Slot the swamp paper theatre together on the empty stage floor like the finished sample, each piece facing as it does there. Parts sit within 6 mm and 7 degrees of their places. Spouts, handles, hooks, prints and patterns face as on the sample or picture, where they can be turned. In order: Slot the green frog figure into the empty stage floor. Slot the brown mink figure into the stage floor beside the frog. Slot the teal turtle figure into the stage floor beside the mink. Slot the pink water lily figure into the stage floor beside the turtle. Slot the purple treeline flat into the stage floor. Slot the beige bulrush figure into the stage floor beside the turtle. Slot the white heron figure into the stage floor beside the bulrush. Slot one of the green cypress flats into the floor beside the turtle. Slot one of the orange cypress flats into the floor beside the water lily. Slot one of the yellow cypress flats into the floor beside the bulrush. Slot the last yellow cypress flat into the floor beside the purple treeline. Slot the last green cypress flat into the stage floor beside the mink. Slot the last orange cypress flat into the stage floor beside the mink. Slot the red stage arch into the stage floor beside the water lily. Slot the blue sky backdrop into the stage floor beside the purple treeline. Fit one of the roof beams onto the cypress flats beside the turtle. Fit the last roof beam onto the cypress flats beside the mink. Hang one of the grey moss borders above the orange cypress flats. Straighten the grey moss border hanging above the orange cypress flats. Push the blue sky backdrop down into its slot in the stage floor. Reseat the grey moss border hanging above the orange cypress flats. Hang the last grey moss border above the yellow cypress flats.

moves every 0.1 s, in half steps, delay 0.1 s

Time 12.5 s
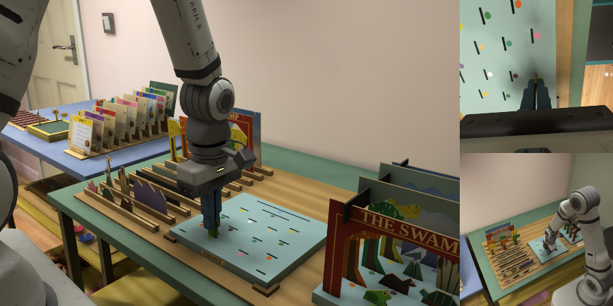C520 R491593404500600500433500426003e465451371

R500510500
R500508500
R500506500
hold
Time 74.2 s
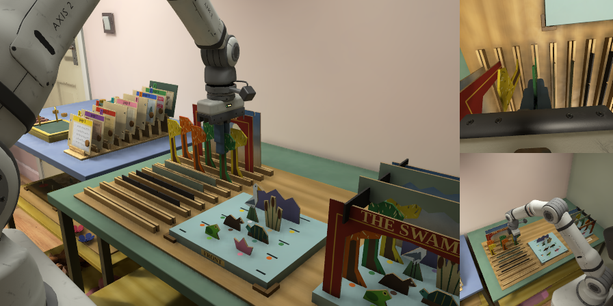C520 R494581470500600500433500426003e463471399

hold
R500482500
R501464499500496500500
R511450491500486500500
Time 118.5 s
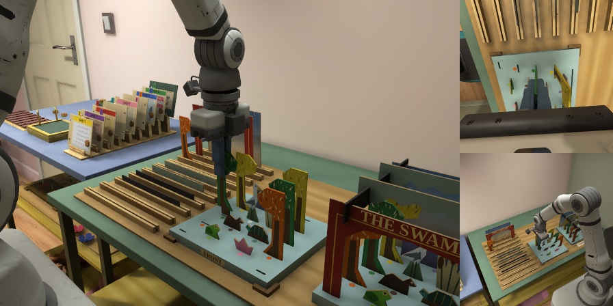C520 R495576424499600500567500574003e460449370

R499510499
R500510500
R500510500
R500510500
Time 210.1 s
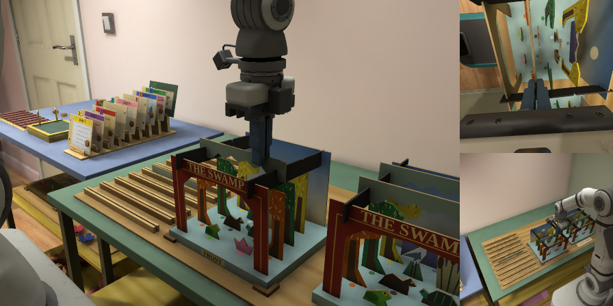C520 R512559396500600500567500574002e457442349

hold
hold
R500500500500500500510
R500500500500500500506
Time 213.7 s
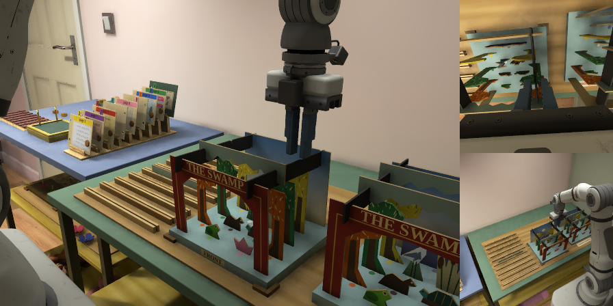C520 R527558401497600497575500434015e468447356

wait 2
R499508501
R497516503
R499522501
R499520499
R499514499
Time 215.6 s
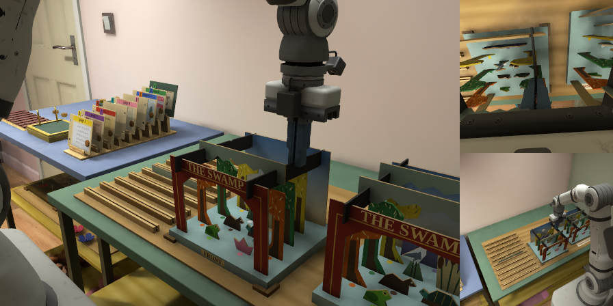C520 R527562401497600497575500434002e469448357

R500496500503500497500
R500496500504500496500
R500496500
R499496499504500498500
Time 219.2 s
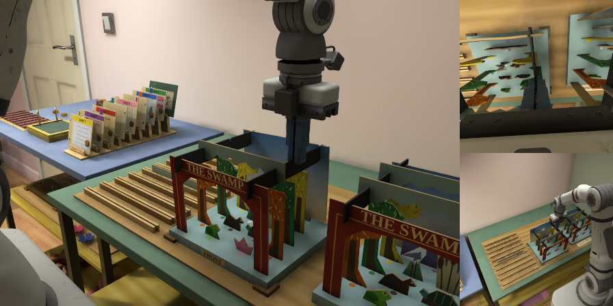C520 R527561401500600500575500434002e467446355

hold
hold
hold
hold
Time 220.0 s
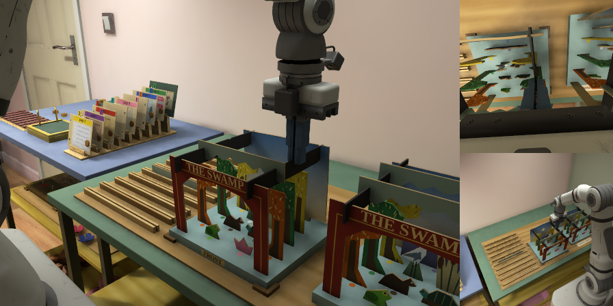C520 R527561401500600500575500434002e467446355

hold
hold
hold
hold
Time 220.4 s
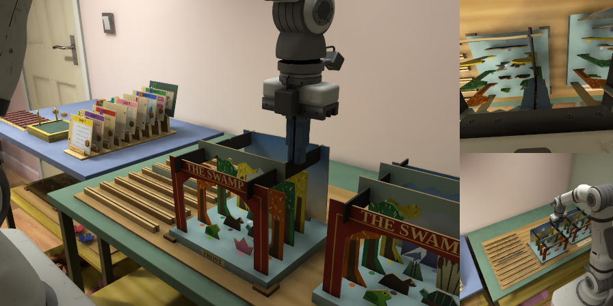C520 R527561401500600500575500434002e467446355

hold
hold
hold
hold
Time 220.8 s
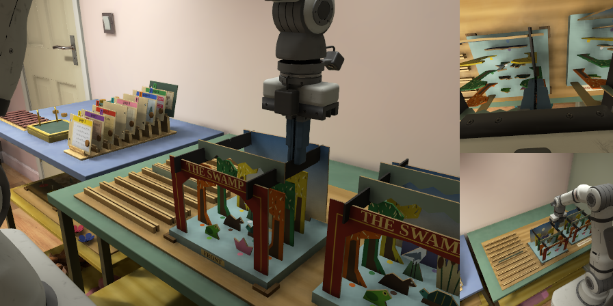C520 R527561401500600500575500434002e467446355

hold
hold
hold
hold
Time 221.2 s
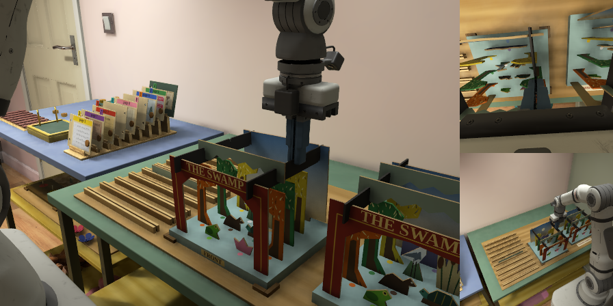C520 R527561401500600500575500434002e467446355

hold
hold
hold
hold
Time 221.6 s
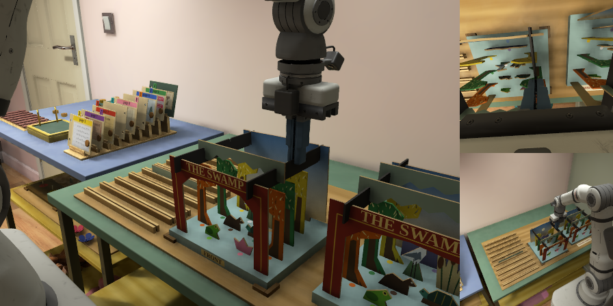C520 R527561401500600500575500434002e467446355

hold
hold
hold
hold
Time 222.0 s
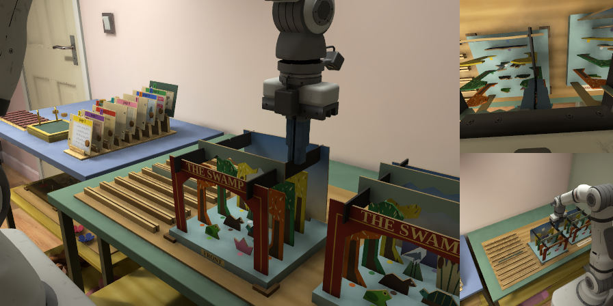C520 R527561401500600500575500434002e467446355

hold
hold
hold
hold
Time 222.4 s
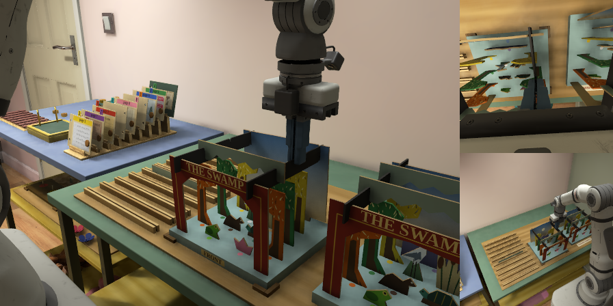C520 R527561401500600500575500434002e467446355

hold
hold
hold
hold
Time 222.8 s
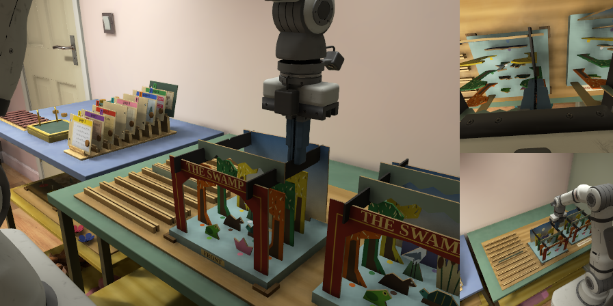C520 R527561401500600500575500434002e467446355

hold
hold
hold
hold
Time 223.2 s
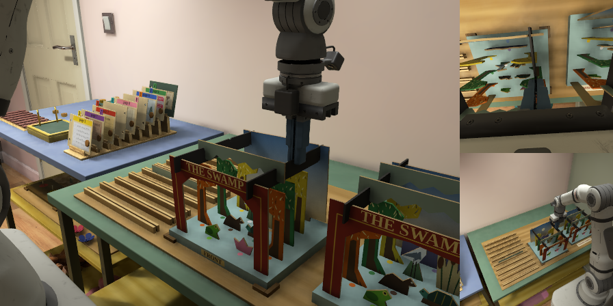C520 R527561401500600500575500434002e467446355

hold
hold
hold
hold
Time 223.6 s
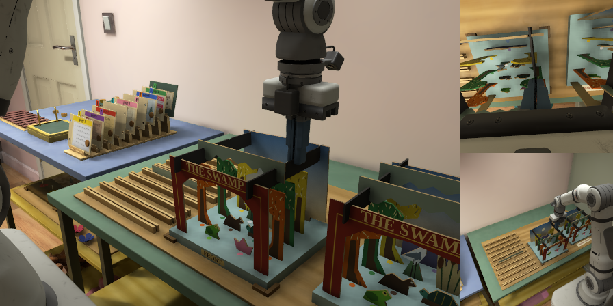C520 R527561401500600500575500434002e467446355

hold
hold
hold
hold
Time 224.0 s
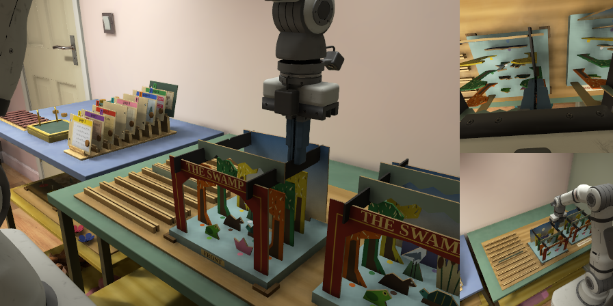C520 R527561401500600500575500434002e467446355

hold
hold
hold
hold
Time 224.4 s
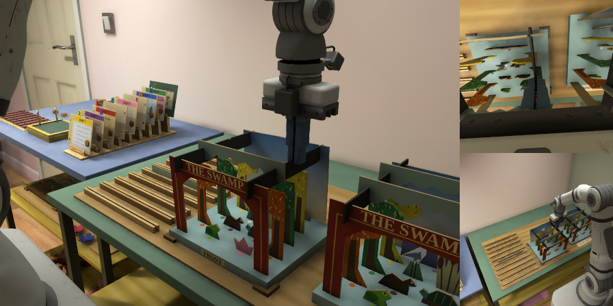C520 R527561401500600500575500434002e467446355

hold
hold
hold
hold
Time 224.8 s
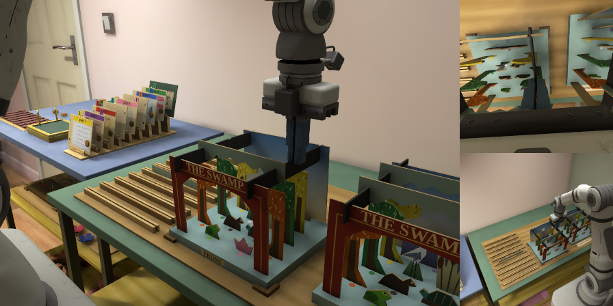C520 R527561401500600500575500434002e467446355

hold
hold
hold
hold
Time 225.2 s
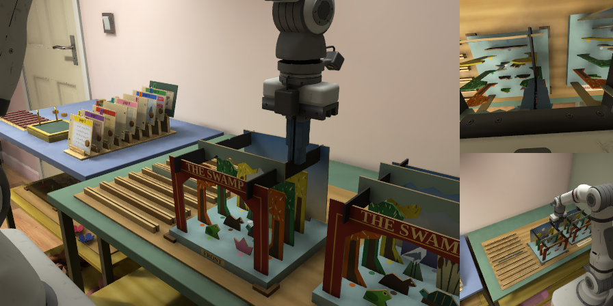C520 R527561401500600500575500434002e467446355

hold
hold
hold
hold
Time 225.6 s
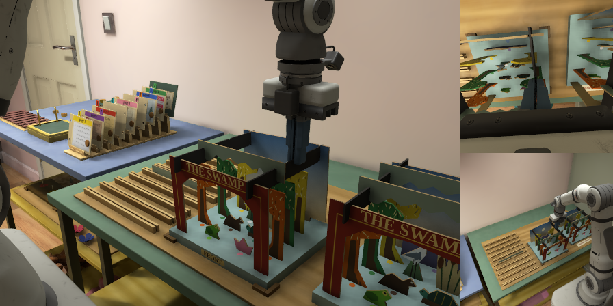C520 R527561401500600500575500434002e467446355

hold
hold
hold
hold
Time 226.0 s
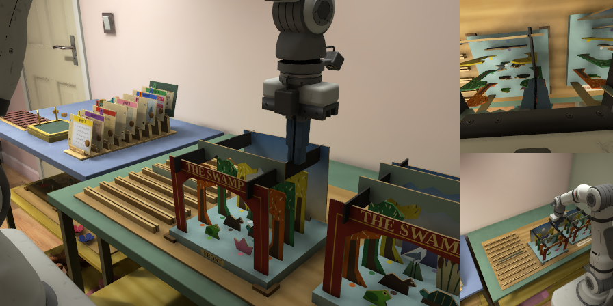C520 R527561401500600500575500434002e467446355

hold
hold
hold
hold
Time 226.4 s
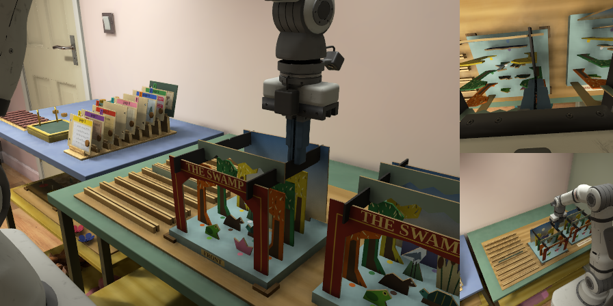C520 R527561401500600500575500434002e467446355

hold
hold
hold
hold
hold
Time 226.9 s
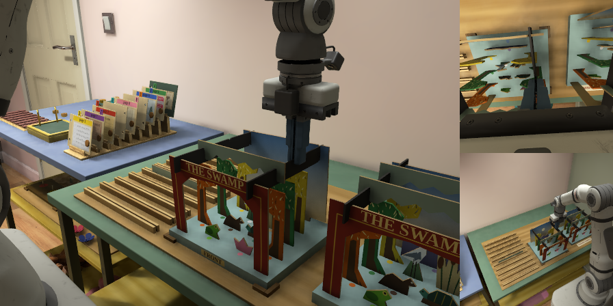C520 R527561401500600500575500434002e467446355

hold
hold
hold
hold
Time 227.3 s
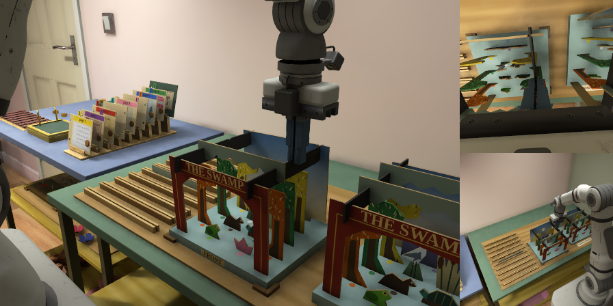C520 R527561401500600500575500434002e467446355

hold
hold
hold
hold
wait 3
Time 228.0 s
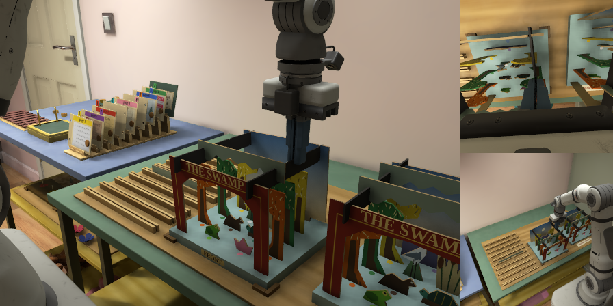C520 R527561401500600500575500434002e467446355

hold
hold
hold
hold
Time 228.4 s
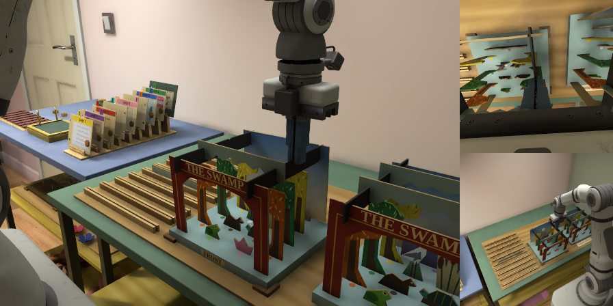C520 R527561401500600500575500434002e467446355

hold
hold
hold
hold
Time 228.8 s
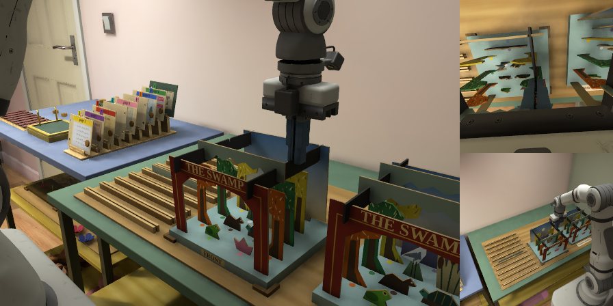C520 R527561401500600500575500434002e467446355

hold
hold
hold
hold
hold
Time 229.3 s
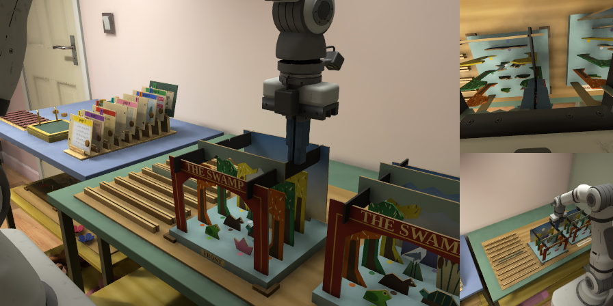C520 R527561401500600500575500434002e467446355

hold
hold
hold
hold
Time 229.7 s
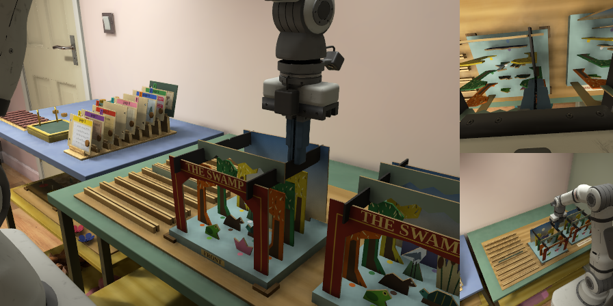C520 R527561401500600500575500434002e467446355

hold
hold
hold
hold
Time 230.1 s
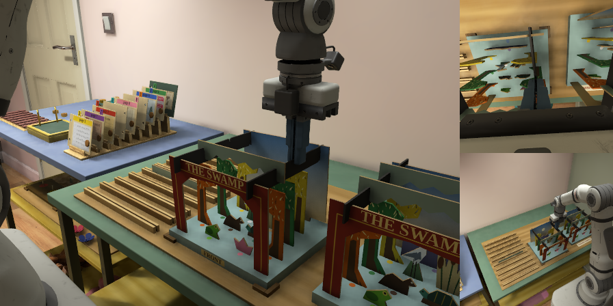C520 R527561401500600500575500434002e467446355

hold
hold
hold
hold
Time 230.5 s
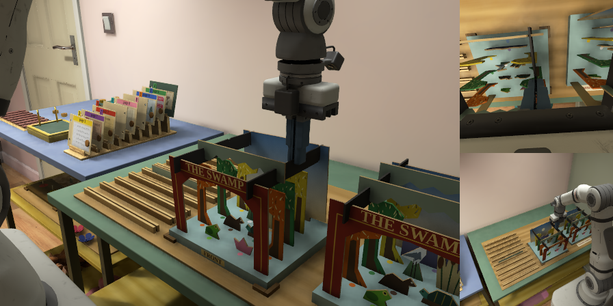C520 R527561401500600500575500434002e467446355

hold
hold
hold
hold
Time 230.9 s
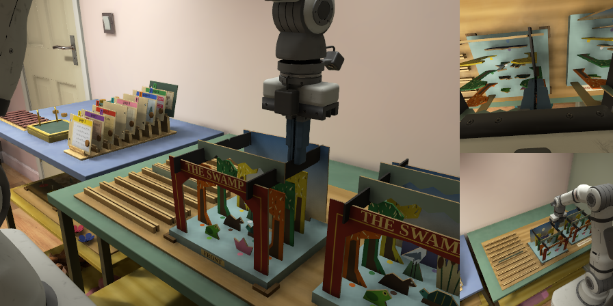C520 R527561401500600500575500434002e467446355

hold
hold
hold
hold
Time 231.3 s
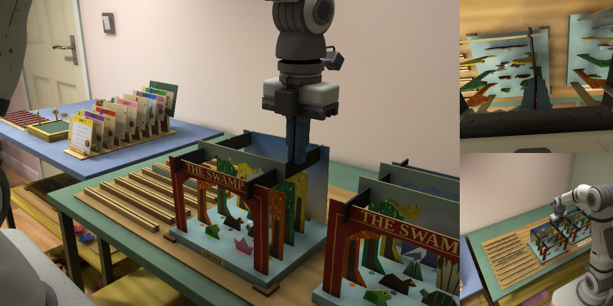C520 R527561401500600500575500434002e467446355

hold
hold
hold
hold
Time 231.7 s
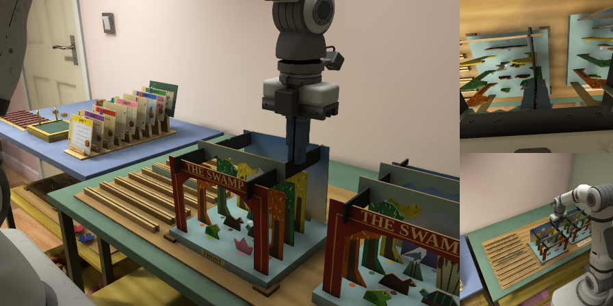C520 R527561401500600500575500434002e467446355

hold
hold
hold
hold
hold
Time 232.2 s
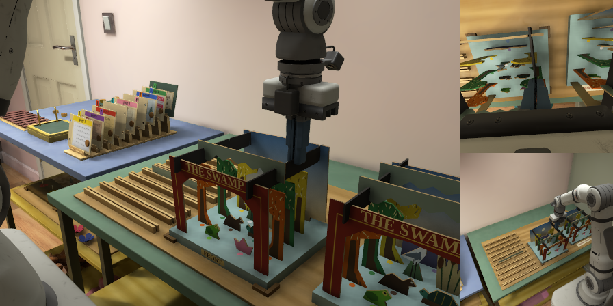C520 R527561401500600500575500434002e467446355

hold
hold
hold
hold
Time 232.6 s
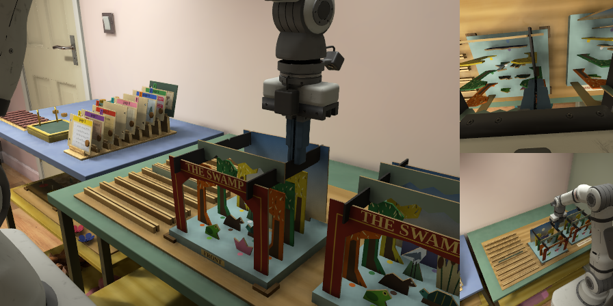C520 R527561401500600500575500434002e467446355

hold
hold
hold
hold
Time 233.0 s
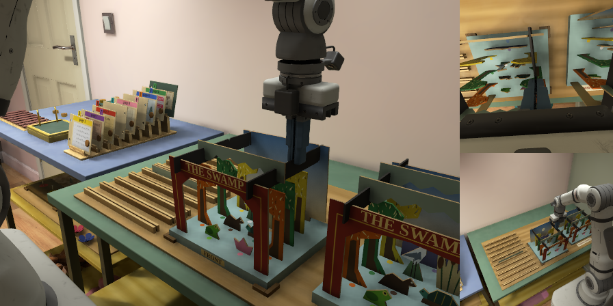C520 R527561401500600500575500434002e467446355

hold
hold
hold
hold
hold
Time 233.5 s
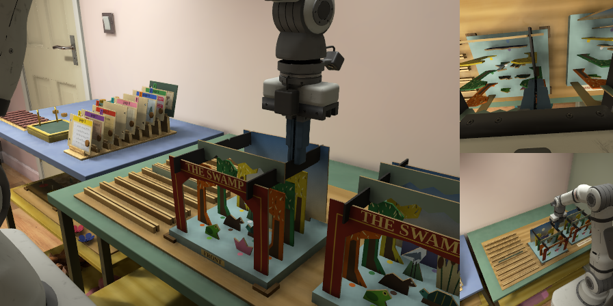C520 R527561401500600500575500434002e467446355

hold
hold
hold
hold
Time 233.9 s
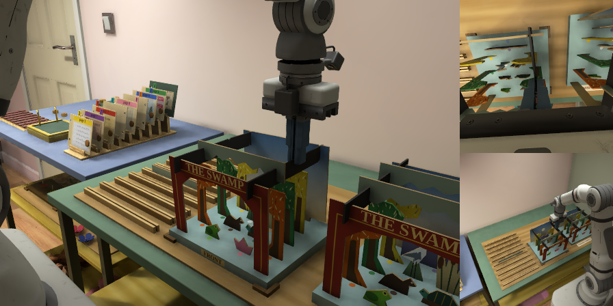C520 R527561401500600500575500434002e467446355

hold
hold
hold
hold
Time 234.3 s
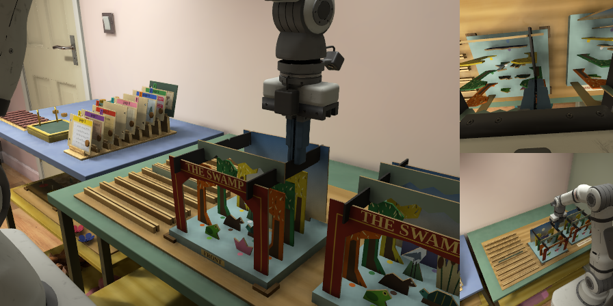C520 R527561401500600500575500434002e467446355

hold
hold
hold
hold
